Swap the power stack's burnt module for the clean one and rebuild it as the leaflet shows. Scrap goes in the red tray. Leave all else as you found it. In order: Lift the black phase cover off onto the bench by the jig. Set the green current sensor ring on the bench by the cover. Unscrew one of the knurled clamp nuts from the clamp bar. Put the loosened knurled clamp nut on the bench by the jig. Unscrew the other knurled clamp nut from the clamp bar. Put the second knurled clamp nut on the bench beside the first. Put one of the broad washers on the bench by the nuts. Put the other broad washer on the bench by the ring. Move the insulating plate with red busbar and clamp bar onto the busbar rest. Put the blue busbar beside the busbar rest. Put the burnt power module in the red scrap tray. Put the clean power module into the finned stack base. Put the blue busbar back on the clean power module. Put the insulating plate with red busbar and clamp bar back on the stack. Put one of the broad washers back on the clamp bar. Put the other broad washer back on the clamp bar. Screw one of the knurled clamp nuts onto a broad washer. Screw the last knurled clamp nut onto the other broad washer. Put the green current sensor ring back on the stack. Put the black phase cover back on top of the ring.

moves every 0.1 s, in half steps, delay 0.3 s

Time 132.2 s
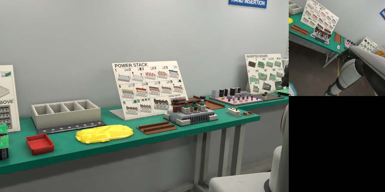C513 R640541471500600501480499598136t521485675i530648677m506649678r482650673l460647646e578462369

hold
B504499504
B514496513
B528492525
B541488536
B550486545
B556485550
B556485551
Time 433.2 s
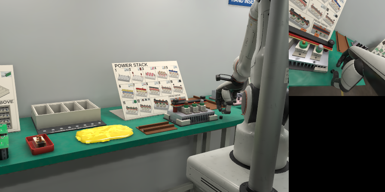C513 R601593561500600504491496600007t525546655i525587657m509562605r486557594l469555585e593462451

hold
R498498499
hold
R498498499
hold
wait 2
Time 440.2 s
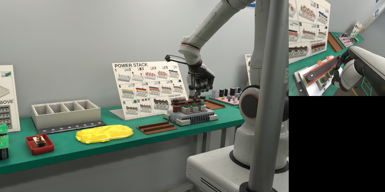C513 R564574553502600504557495582001t524550654i526580656m509564589r486561579l469560572e584460438

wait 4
R502500501
R502502501497502501500
R502506501
R500508500500500500500
R500508500
R501510498
R501510498
R501508498
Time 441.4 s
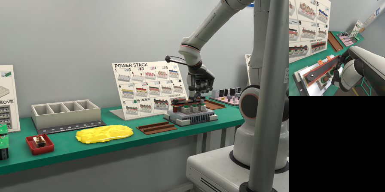C513 R564575553502600503557497582001t524550654i526580656m509564589r486561579l469560572e584460440

Rt501505498
hold
hold
R502500501t500502499i500498499
Rt499500500i500499500
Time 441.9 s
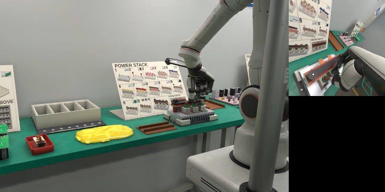C513 R564577553502600503557496582001t524550654i526580656m509564589r486561579l469560572e583460441

Rt500499500i500501500
Rt500498500i500502500
R501500498t500497500i500503500
Rt500498500i499504500m500498507r500499502l500500503
R501498498m500497510r500497509l501497507
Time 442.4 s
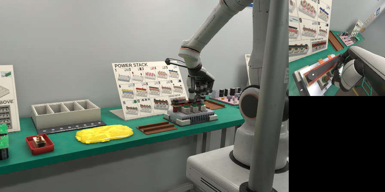C513 R564578553502600503557496582001t524550654i526580656m509564589r486561579l469560572e583460441

R500484500i499502500m500498511r500498506l502495506
R500470500i500501500m500500503l501498506
R502462501t500501500m500500503r500498505l500500504
R504460500500498500500m500500503l500501504
R517444507500486500500r500498504
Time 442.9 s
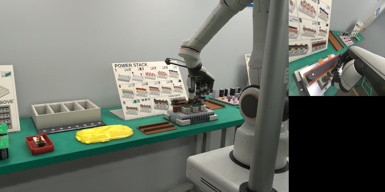C513 R564577553502600503557496582005t524547654i525585656m509561599r486558586l470556579e584460440

R530432512499474502500m500500503r500500503l501499502
R540440514497466501500m500501503r500501502
R543458515497462501500r500501502
R544466518500460500500
R542472515502464501500
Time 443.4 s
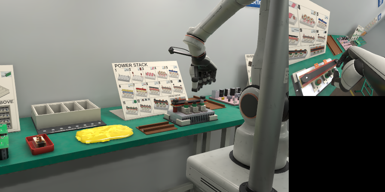C513 R567563554501600503548497588004t524548654i525586656m509561603r486556592l470556584e587460432

R538478513502468501500
R536482512500470500500
R536486512500470500500
R535486514499470502500
R535486514499470502500
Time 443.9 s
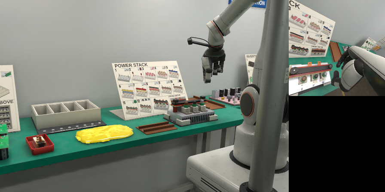C513 R578554558500600502515497599005t524548654i525586656m509562605r486557594l470555585e588460426

R536488512500470500500
R538490513500468500500
R540490514499464502500
R543488517499462502500
R539488516500466500500
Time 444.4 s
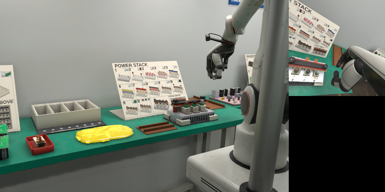C513 R588550562500600502486498599005t524548654i525586656m509562605r486557594l470555585e588460430

R532492513500472500500
R519496506499482502500
hold
R501498498500500500500
hold
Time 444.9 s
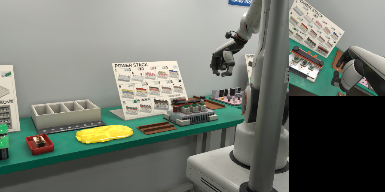C513 R598547567500600502456498590005t524548654i525586656m509562605r486557594l470555585e591460442

Rt500498500i500501500
Rt500493500i499507500
Rt499487501i498512500
Rt498484504i497515504
Rt495486511i497511509
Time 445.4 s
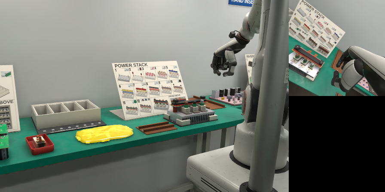C513 R599547567499600501453498588006t524547654i525587656m509562605r486557594l470555585e592461443

Rt496492509i498508509
Rt496497506i499505506
Rt499500502
Rt500500501
Rt502499500
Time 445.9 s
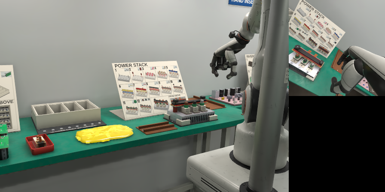C513 R599547567499600501453498588036t519527665i521606666m509562605r486557594l470555585e592461443

Rt502498500
hold
hold
Rt501500500
hold
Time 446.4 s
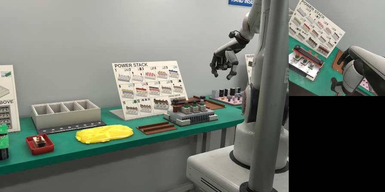C513 R599547567499600501453498588038t520526666i521608668m509562605r486557594l470555585e592461443

hold
hold
hold
hold
hold
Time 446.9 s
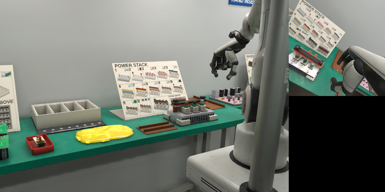C513 R599547567499600501453498588038t521526666i521608668m509562605r486557594l470555585e592461443

done
